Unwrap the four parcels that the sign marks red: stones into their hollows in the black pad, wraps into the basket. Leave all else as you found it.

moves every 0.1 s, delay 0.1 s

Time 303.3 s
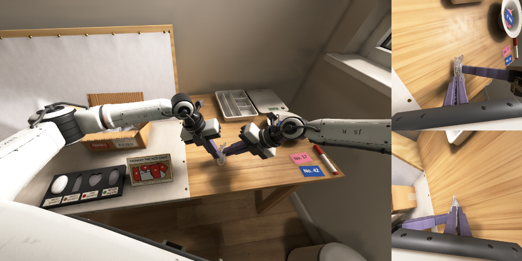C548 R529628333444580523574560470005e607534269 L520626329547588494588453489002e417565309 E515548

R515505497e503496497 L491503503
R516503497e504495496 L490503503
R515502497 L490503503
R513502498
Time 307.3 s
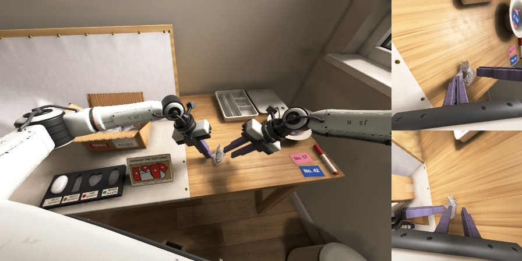C548 R529625331446583514580556479030e606531269 L512629330546589494588453489002e411565307 E515548

R490510502
R493510502
R495508502
R497506501
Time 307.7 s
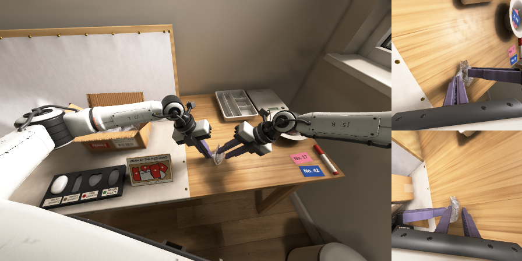C548 R525629332446583514580556478030e603533272 L512629330546589494588453489002e411565307 E515548

hold
hold
R500503499500500500470
hold
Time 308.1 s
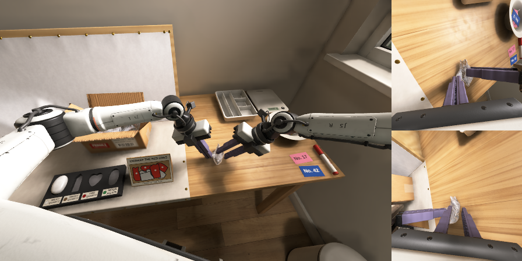C548 R524629332445583515580556479030e602534273 L512630330546589494588453489002e411565307 E515548

hold
hold
hold
R501505499
